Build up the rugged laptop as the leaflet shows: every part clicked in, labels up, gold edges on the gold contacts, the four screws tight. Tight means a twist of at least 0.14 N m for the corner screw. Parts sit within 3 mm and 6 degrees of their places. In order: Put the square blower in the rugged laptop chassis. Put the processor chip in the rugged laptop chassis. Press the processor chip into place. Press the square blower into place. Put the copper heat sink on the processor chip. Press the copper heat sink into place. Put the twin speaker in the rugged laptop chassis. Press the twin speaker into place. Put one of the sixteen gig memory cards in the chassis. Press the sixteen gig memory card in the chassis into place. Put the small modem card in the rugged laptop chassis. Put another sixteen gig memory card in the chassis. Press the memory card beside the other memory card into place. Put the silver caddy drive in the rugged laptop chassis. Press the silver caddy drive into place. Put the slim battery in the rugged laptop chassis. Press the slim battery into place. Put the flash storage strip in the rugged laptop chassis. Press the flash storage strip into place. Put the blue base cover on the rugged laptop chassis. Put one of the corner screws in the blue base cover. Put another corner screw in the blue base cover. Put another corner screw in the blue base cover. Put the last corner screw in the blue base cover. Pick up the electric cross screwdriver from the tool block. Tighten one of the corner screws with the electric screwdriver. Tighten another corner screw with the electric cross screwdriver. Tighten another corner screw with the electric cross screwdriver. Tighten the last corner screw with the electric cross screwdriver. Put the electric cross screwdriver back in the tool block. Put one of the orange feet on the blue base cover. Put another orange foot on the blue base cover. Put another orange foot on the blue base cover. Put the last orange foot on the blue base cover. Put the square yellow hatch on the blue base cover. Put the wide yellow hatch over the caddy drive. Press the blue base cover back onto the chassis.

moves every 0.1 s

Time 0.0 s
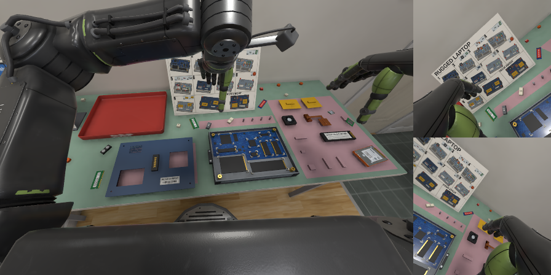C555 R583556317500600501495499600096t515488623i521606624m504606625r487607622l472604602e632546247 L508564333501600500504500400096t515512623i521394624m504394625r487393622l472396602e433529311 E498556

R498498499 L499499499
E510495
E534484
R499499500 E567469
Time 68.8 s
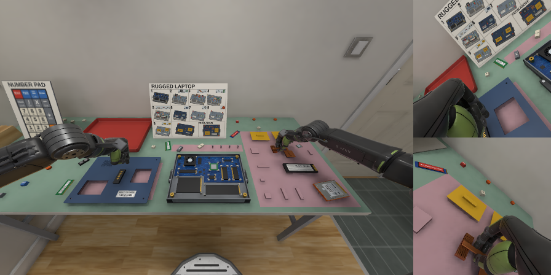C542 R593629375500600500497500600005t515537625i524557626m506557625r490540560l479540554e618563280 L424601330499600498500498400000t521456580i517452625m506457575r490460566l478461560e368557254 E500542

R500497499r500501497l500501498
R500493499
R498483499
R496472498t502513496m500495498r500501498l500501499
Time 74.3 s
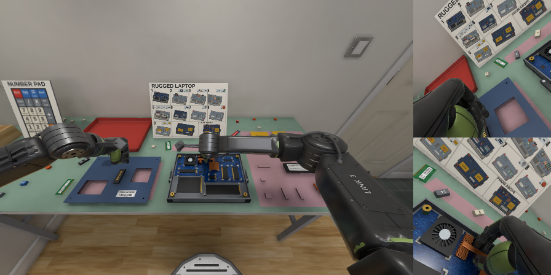C542 R497625352500600500500500600009t515535625i525558626m506559625r490543556l478542551e572566310 L424601330499600498500498400000t521456580i517452625m506457575r490460566l478461560e369557254 E500542

R507491492t500495500i500506500m500506500r500500503l500499504
R513490486t500497500i499503500m500503500r500499504l500499503
R517492481m500500501r500498507l501498506
R519494479m500496499r500499504l501499503
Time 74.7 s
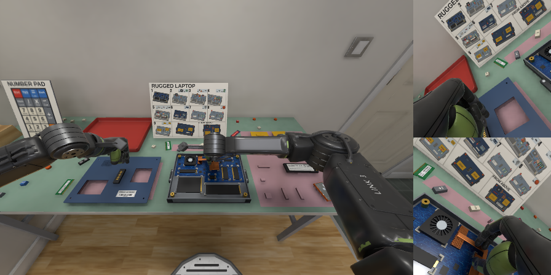C542 R502622347500600500500500600018t515530625i524563626m506564626r490541560l478540555e578564309 L424601330499600498500498400000t521456580i517452625m506457575r490460566l478461560e369557254 E500542

R518494480r500500504l500500503
R511496487r500500502l500500502
Rr500500502
Rr500500502
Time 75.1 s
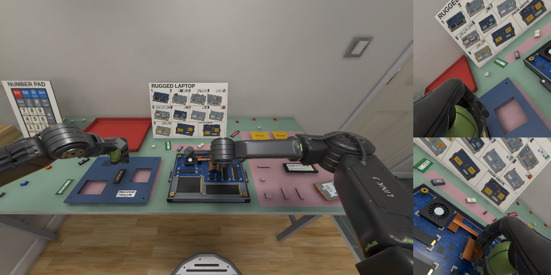C542 R506621342500600500500500600017t515530625i524563626m506562625r490541564l478540558e583564308 L424601330499600498500498400000t521456580i517452625m506457575r490460566l478461560e368557254 E500542

Rl501500501
R501499499t500501500
Rt515507499i501513501m500506502r500499501
Rt538522491i503540498m500529506r500497515l501498505
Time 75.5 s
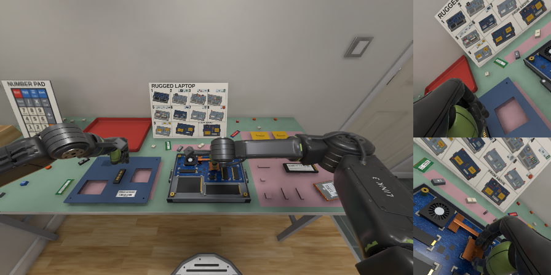C542 R506621342500600500500500600018t518532625i524566626m507564625r490541566l479539559e583563307 L424601330499600498500498400000t521456580i517452625m506457575r490460566l478461560e369557254 E500542

Rt548540476i503562485m500558499r497523547l497506529
Rt534552462i501559475m498570484r492574548l487539544
Rt504554456i500536478m498553478r493604512l477575524
Rt492535470m498532478l483571500
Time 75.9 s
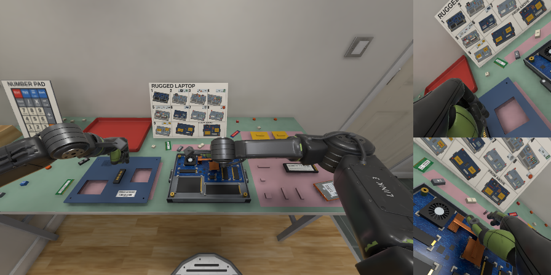C542 R506621342500600500500500600034t569587587i526635606m505638616r483609620l463576605e583564307 L424601330499600498500498400000t521456580i517452625m506457575r490460566l478461560e369557254 E500542

Rt493513488i500507494m499510492r500527487l496544483
Rt500498502i496493507m499494504r501502498l500515489
Rt498485511i491463524m499454520r501479512l502498502
Rt488472514i491430526m500411501r504431511l507460516
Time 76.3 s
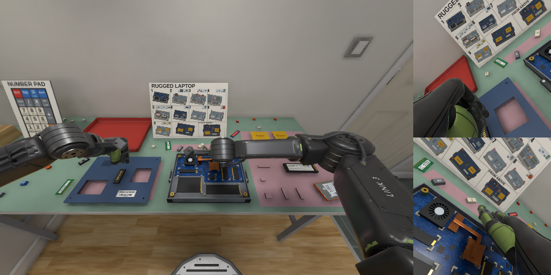C542 R506621342500600500500500600018t561597579i522628612m504633618r483633608l459619589e583563307 L424601330499600498500498400000t521456580i517452625m506457575r490460566l478461560e369557254 E500542

Rt474461508i495427514m502411463r506407476l515426497
Rt467458496i499446500m503446454r506429451l515430467
Rt476472492i501475496r503472457l504462457
Rt486483496m500497491l505492475
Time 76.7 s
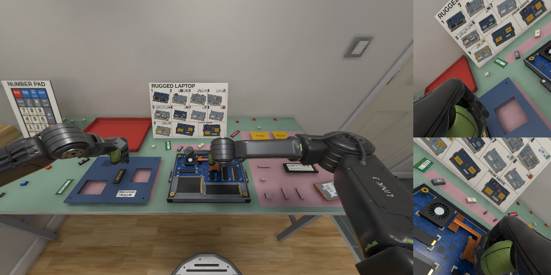C542 R506621342500600500500500600000t528551583i517552626m506544581r490540573l474538569e583563307 L424601330499600498500498400000t521456580i517452625m506457575r490460566l478461560e369557254 E500542

Rt495496497i501495499m500499494r500500494l504500492
R501500499t497497498i500496499m500500495r500501495l502500497
R501504499
R501510499i500499500
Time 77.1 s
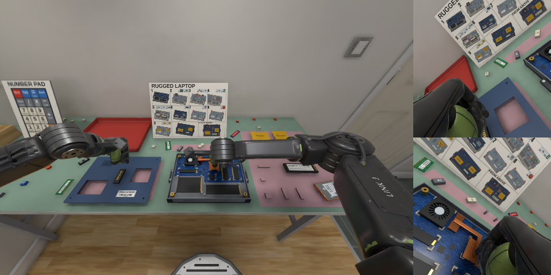C542 R506621342500600500500500600000t522545580i517547624m506543575r490541566l478538560e583564307 L424601330499600498500498400000t521456580i517452625m506457575r490460566l478461560e369557254 E500542

R501513499501500500500
R501513499
R501516498
R501517497
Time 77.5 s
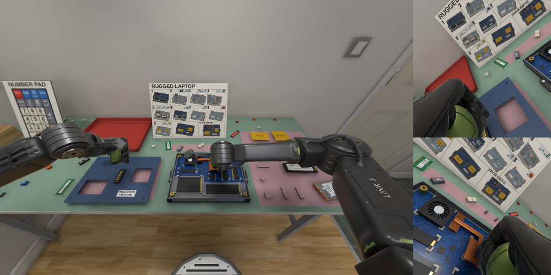C542 R506624343499600502501498600000t521544580i518543623m506543575r490541566l478538560e583566308 L424601331499600499500499400000t521456580i517452625m506457575r490460566l478461560e368557255 E500542

R501518496i499504501
Ri499505502
R501518496
Ri499507502
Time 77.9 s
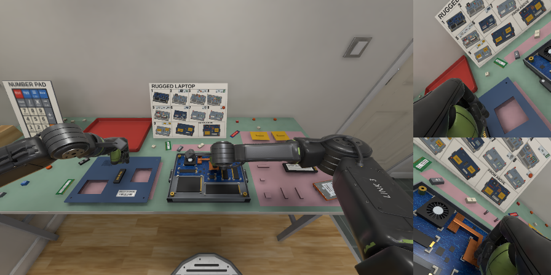C542 R506624344499600503501497600000t521543580i518541622m506543575r490541566l478538560e583566308 L424601331499600499500499400000t521456580i517452625m506457575r490460566l478461560e368557255 E500542

R501518495i499508503
R501518494t500501500i498510503
hold
Ri498511504 Lt500500508i499491503
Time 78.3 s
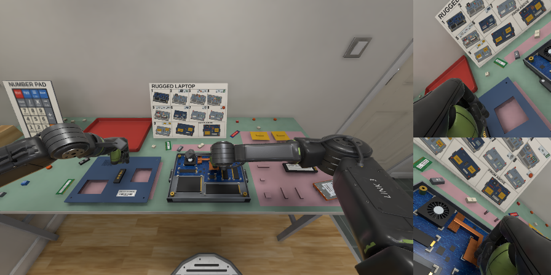C542 R506624344499600503501497600000t521543581i518542622m506543575r490541566l478538560e583566308 L424601331499600499500499400000t521456581i517452625m506457575r490460566l478461560e368557255 E500542

Ri498512504 Lt498509529i497473504
Lt496533542i498455502
Ri498513504 Lt495551533i499454497
Ri497515505 Lt497545514i501469495l501500500
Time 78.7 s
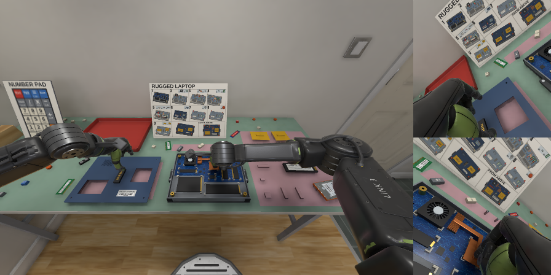C542 R506624344499600503501497600000t521544580i518542622m506543575r490541566l478538560e583566308 L424601331499600499500499400050t516495626i515403626m506457575r490460566l478461560e368557255 E500542

Ri497516505 Lt498527499
Ri497517505
Li500497499
Ri497517505 Lt500500501i500501500
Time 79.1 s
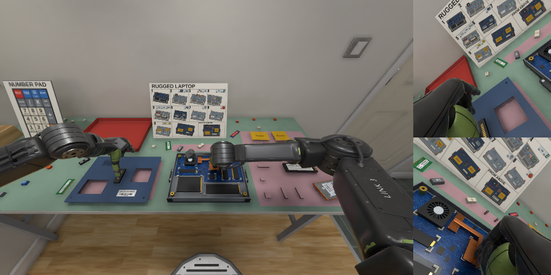C542 R506624344499600503501497600000t521544580i518543623m506543575r490541566l478538560e583566308 L424601331499600499500499400070t515512623i516396624m506457575r490460566l479461560e368557255 E500542

R501512496 L487503506500495500500t500482502i499512501
R501502496i497518505 L466508513500487500500t500483502
R506490497i497517505 L452510517500482500500t500488500i500509499
R515478498499500499500i498516504 L449510517500481500500i500508499
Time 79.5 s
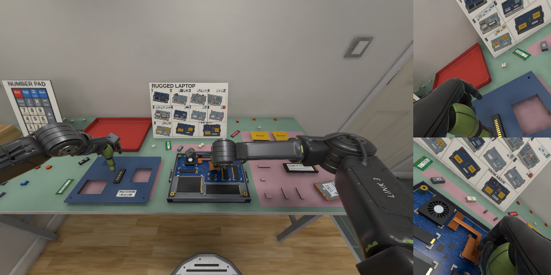C542 R508621342500600500500500600000t521544580i515559627m506543575r490541566l478538560e584564307 L409604335500600498519498402046t515495627i515410625m506457574r490460566l479461560e368557251 E500542

R527474496499499500500i500501500 L450509515501481500500t500501498i500511500
R541480492i502488497 L450509514501481501500t500499498i500513500
R548485491 L450509514501481501500t500491499i500512500
R549488491499500500500i501491498 L450510515501481501500t500489500i500512500
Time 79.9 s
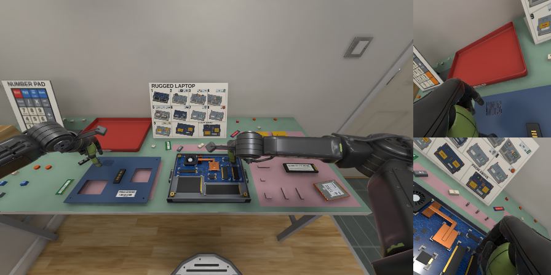C542 R525613339500600500500500600000t521544580i517550625m506543575r490541566l478538560e599559300 L386609342500600499547499412034t515490624i515425625m506457574r490460566l479461560e367558250 E500542

R548488492 L450510516501481500500t500489500i500505500
R548488492 L450510516501481501500t500489500i500505500
R548488491 L450510516501481501500t500490500e504502515
R548487491499499500500 L450510516501481501500t500498500i500506499e506504519
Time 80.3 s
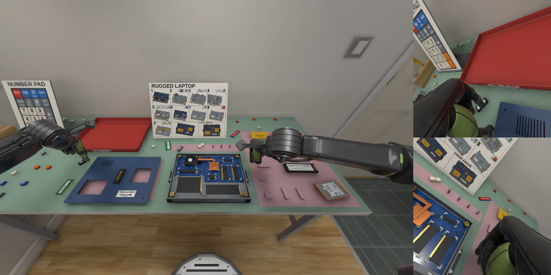C542 R546608336500600499499501600000t521544580i517548625m506543575r490541566l478538560e616555284 L364614349501600499570499428018t515478624i515431625m506457574r490460566l479461560e369560254 E500542

R549487491 L454512515501482501500t501485496i502519494m500500498r500500498l500499498e508508522
R549488491 L462519512501483501500t501494499i501506499m500499500r500500499l500500499e509511523
R549488491499500500500 L475517508501488501500t501482495i502514495m500500498r500500498l500499498e507507517
R548489491 L490507503501495501500t499505502i498489503m500500501r500500501l500500501
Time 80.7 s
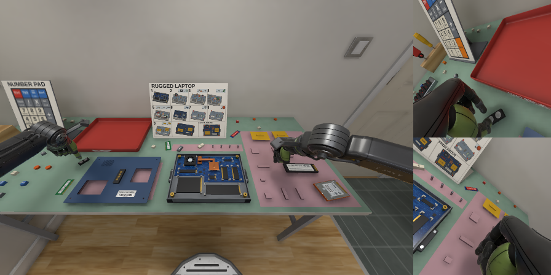C542 R567603333501600498499502600000t521544580i517548625m506543575r490541566l478538560e628553264 L349621354501600500583499444000t516465621i517446622m506457573r490460565l478461558e372563263 E500542

R536490494 L499499500
R517496496
L501500500
R499500500 Lt500501500
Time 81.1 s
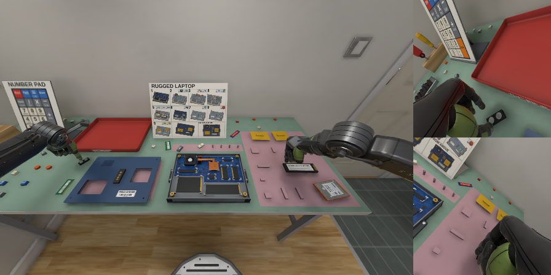C542 R574601332501600498499502600000t521544580i517548625m506543575r490541566l478538560e631553256 L349621354500600500583500444014t515474624i515433625m506457574r490460566l478461560e372563263 E500542

Li500499500
hold
R501499499
L502498499
hold
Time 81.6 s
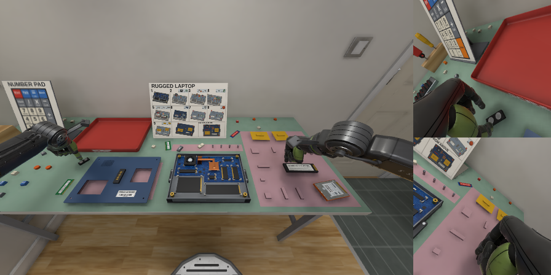C542 R574601332501600498499502600000t521544580i517548625m506543575r490541566l478538560e631553256 L350621354500600500583500444014t515474624i515432625m506457574r490460566l478461560e372563263 E500542

hold
L501500500
L502510500
L502520499500501500500
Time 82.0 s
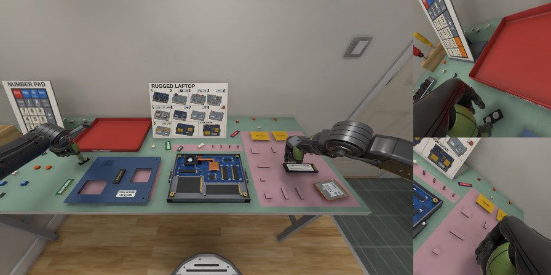C542 R574601332501600498499502600000t521544580i517548625m506543575r490541566l478538560e631553256 L350625354500600500583500444014t515474624i515432625m506457574r490460566l478461560e372564264 E500542

L501521499
L500515499
L501507499
hold
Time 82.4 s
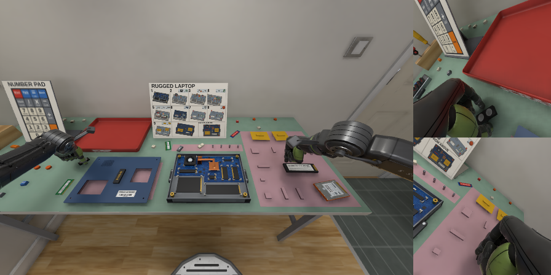C542 R574601332501600498499502600000t521544580i517548625m506543575r490541566l478538560e631553256 L350630354500600500583500444015t515474624i515432625m506457574r490460566l478461560e373566264 E500542

L501500499
hold
Lt500495500i500504500
hold
Li500504500
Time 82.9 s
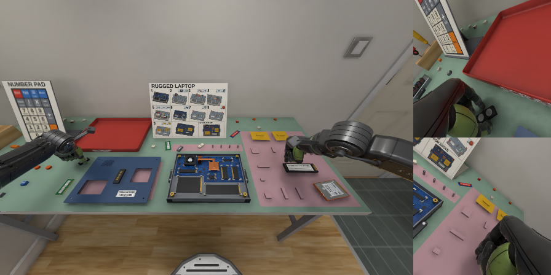C542 R574601332501600498499502600000t521544580i517548625m506543575r490541566l478538560e631553256 L350630355500600501583500444010t515470624i515433626m506457574r490460566l478461560e373566264 E500542

Lt500496500i500506500
Li501506500
L501500499t500496500i501507499
Lt500496500i501508499
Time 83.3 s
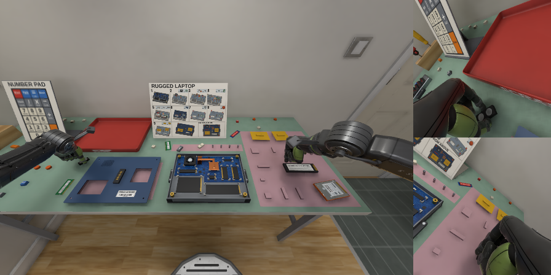C542 R574601332501600498499502600000t521544580i517548625m506543575r490541566l478538560e631553256 L350630355500600501583500444005t515467624i515436626m506457574r490460566l478461560e373566264 E500542

Lt500501500i500503499
Lt500495498i501508498m500500499r500500499l501500499
Lt501489496i502513496m500500497r500500497l501500497
L501499499t502485495i503515495
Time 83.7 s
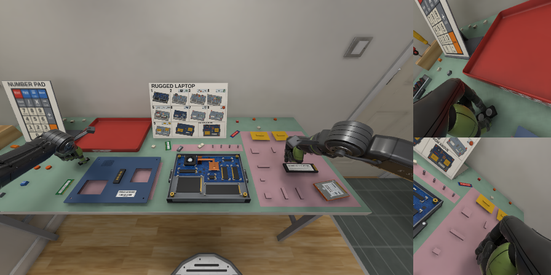C542 R574601332501600498499502600000t521544580i517548625m506543575r490541566l478538560e631553256 L350630355500600500583500444004t515466624i515438626m506457572r490460564l479461558e373566264 E500542

Lm500500497r500500497l501500497
Lm500500497r500500497l501499498
Lm500500497l501499498
Lm500500497r500500497l500500498
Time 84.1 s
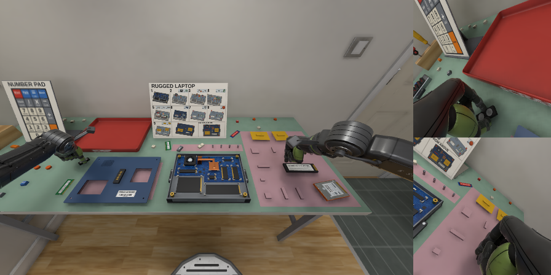C542 R574601332501600498499502600000t521544580i517548625m506543575r490541566l478538560e631553256 L350630354500600500583500444003t515466624i516438625m506456569r490460561l479460555e373566264 E500542

L500498499
L500496499m500500497r500499497l500500498
L501492499
L501487499m500500497r500499498l500499498
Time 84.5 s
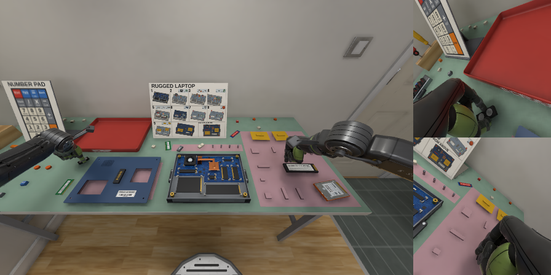C542 R574601332501600498499502600000t521544580i517548625m506543575r490541566l478538560e631553256 L350628354500600500582500443003t515466624i516438625m506456565r490459558l479460553e373565264 E500542

L500481499
L500472499m500499498r499499499l500499499
L500466499
L501476499
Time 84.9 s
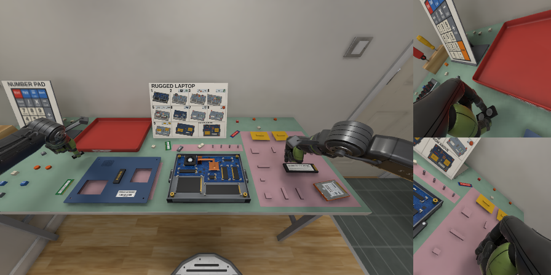C542 R574601332501600498499502600000t521544580i517548625m506543575r490541566l478538560e631553256 L350617354500600501583500444004t515466624i516438625m506455563r490458557l478459551e372563263 E500542

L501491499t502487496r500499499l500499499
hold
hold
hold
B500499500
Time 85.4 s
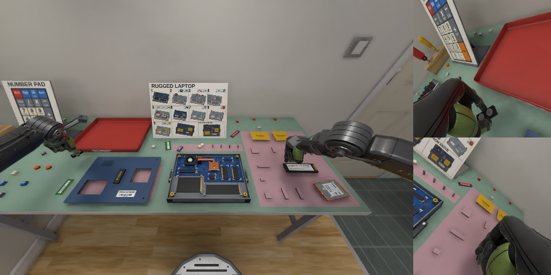C542 R574601332501600498499502600000t521544580i517548625m506543575r490541566l478538560e631553256 L350616354500600500583500444004t515466624i516439625m506455563r490458556l478458551e372562263 E500542

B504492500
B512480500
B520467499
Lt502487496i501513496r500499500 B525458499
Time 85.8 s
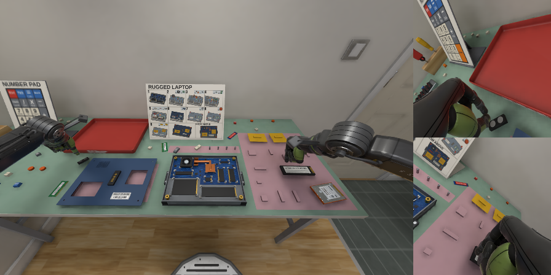C542 R575600332502600498499502600000t521544580i517548625m506543575r490541566l478538560e633553257 L352616355501600501583500444000t516459622i518447623m507455563r490458556l478458551e374562264 E500542

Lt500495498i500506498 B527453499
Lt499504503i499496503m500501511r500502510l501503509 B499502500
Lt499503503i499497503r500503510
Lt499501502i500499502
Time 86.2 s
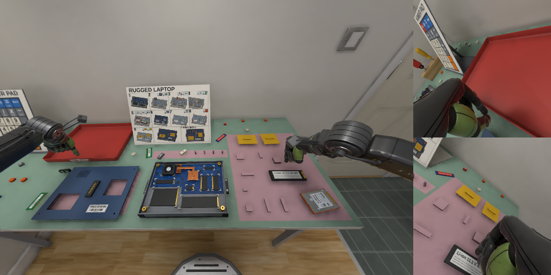C543 R569605329498600495500505600000t521544580i517548625m506543575r490541566l478538560e619552250 L346613352497600499582502443000t516461624i516444625m507457572r490460564l479461557e359562255 E500542

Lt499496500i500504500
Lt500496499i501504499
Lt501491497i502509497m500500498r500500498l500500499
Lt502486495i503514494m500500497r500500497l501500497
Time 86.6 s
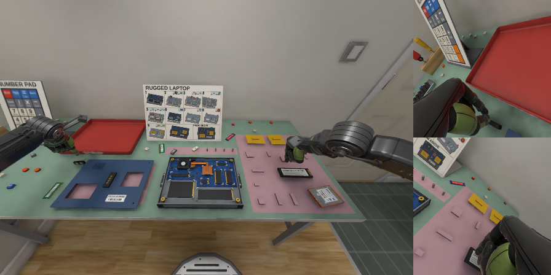C542 R575601333502600498499502600000t521544580i517548625m506543575r490541566l478538560e633553257 L352616355501600501583500444000t515458624i517447625m507456574r490460565l479461559e374562264 E500542

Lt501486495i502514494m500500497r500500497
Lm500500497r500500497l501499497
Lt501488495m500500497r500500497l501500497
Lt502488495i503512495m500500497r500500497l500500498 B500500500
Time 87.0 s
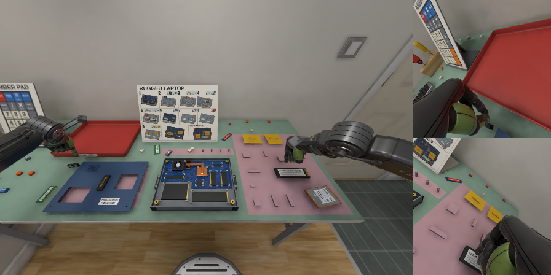C542 R574601332501600498499502600000t521544580i517548625m506543575r490541566l478538560e631553256 L350616354500600500583500444000t514457624i517448625m507456569r490460561l479461555e372562263 E500542

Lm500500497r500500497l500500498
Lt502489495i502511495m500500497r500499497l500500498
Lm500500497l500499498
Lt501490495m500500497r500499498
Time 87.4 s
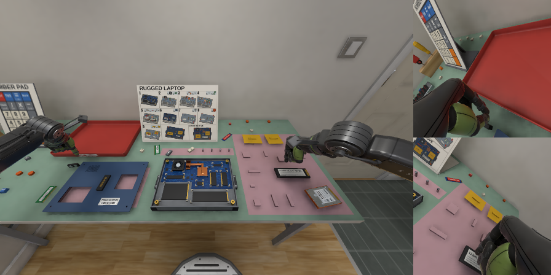C542 R573601332501600498499502600000t521544580i517548625m506543575r490541566l478538560e630553256 L350616354500600500583500444000t515457623i519448625m507456565r490459558l479460553e371562263 E500542

Li501510496m500499498
R500499499 L498501497500507500500t501495496i501506497m500499500r500499500
L495503495500517500500t500506499i500496500m500501505r500500504l500500502
L493504493500522500500t499516501i498486502m500501509r500501507l500501505
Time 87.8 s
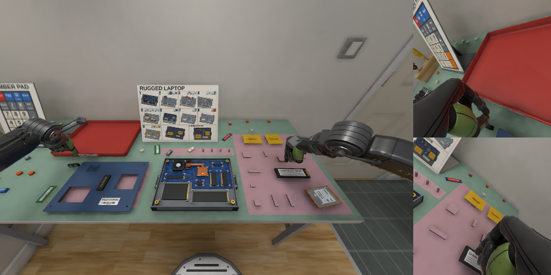C542 R574601332501600498499502600000t521544580i517548625m506543575r490541566l478538560e631553256 L349617354500600500575500434000t515459622i519448624m507456565r490459558l479460553e370562260 E500542

L493504493500524500500t499517501i498483502m500500509
L493504493500524499500t500512501i498488501r500500504
L494504493500524499500t501504501i498496500r500500502l500500502
L494504493500524500500r500500502
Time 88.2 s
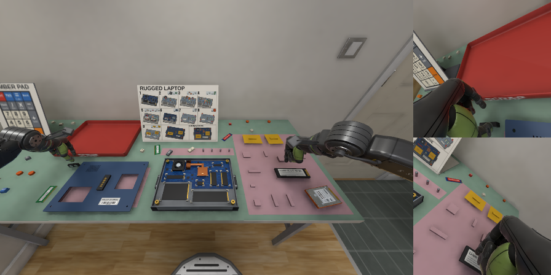C542 R574601332501600498499502600000t521544580i517548625m506543575r490541566l478538560e631553256 L346619351500600499548499412016t514475623i517432626m507456574r491460565l478461557e369561255 E500542

L493504493500524500500t500498501l500500502
L493505494501522500500i499501499
L494509494501520500500
L497511496501514500500t500499500
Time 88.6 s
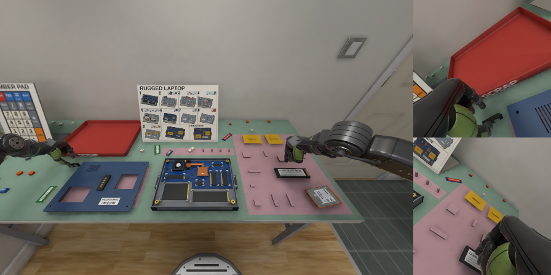C542 R574601332501600498499502600000t521544580i517548625m506543575r490541566l478538560e631553256 L343623349500600500517500401013t515473624i515433625m507456574r491460566l478461559e369562254 E500542

L500511498500506500500
L501510499
L501508501
L500505503t500499500
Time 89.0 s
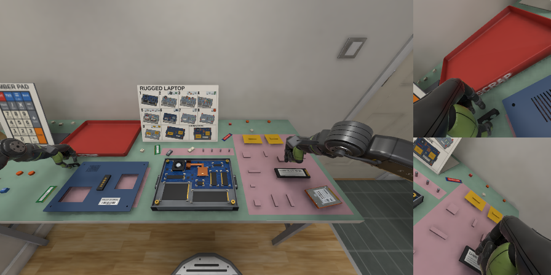C542 R574601332501600498499502600000t521544580i517548625m506543575r490541566l478538560e631553256 L343628349500600500512500401013t515473624i515433625m507456574r491460566l478461559e369564255 E500542

L500501504
L500498504
L500497505
L500497505
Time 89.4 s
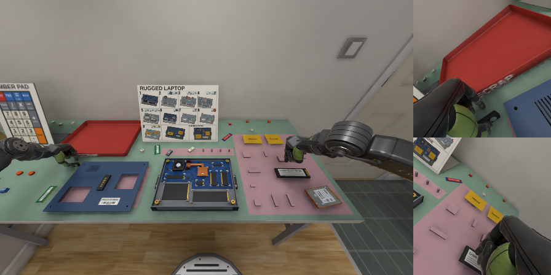C542 R574601332501600498499502600000t521544580i517548625m506543575r490541566l478538560e631553256 L343628351500600500512500401012t515472624i515433625m507456574r491460566l478461559e370565258 E500542

L501496504t500502500i499498500
L500494503
L500492502
L501487499i500499500
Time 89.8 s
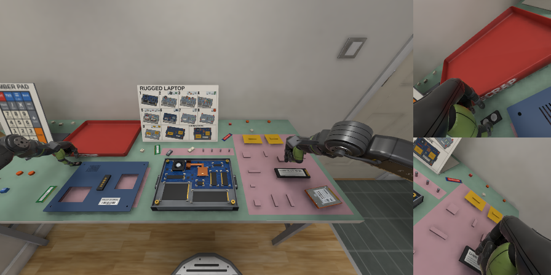C542 R574601332501600498499502600000t521544580i517548625m506543575r490541566l478538560e631553256 L342626352500600500512500401015t515474624i515432625m507456574r491460566l478461559e371565259 E500542

L501482496
L501484496
hold
L501498499
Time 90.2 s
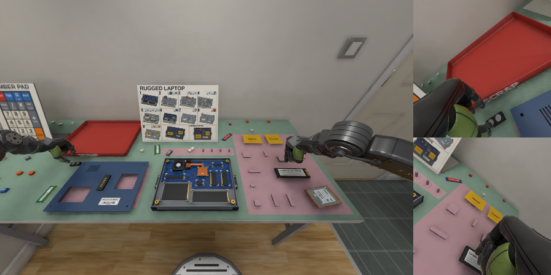C542 R574601332501600498499502600000t521544580i517548625m506543575r490541566l478538560e631553256 L342621352500600500512500401015t515474624i515431625m507456574r491460566l478461559e370564258 E500542

hold
hold
L501507498
L501517496500499500500
L501521496
